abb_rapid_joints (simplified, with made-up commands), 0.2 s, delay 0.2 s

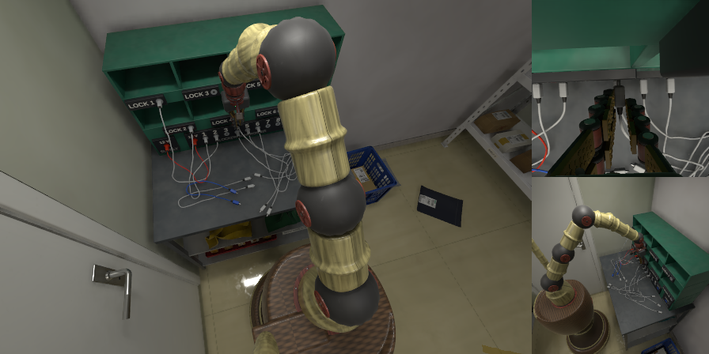R joints -10 38 -4 97 -4 36 13, 726 111 974, 22 0 -98, 0 -100 0, 12. Torso joints 219. Base. Camera 43 176 1694, 48 -13 -87, -26 -97 0
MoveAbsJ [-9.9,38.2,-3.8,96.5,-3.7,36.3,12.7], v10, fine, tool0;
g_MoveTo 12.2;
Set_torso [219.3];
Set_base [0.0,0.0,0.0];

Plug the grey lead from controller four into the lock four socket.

MoveAbsJ [-9.7,39.5,-4.2,94.3,-3.5,37.2,12.3], v50, fine, tool0;
g_MoveTo 0.1;
